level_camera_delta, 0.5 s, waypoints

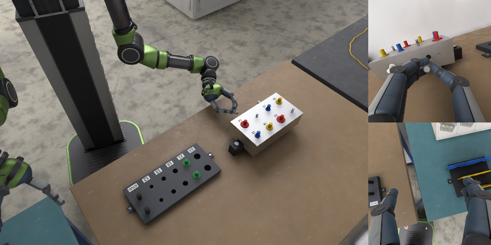R -397 692 254, 19 85 -49, -89 -6 -46, 126, tips 0 -75 146, 12 74 147, -12 74 147. L 185 832 723, 60 3 -80, -75 37 -55, 1, tips 0 9 145, 12 -9 147, -12 -10 147. Base. Camera 896, 0 79 62, 100 0 0

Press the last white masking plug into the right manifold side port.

Ri500500500 L515501480499496499499t500494498i500503499m500506498 B500500500
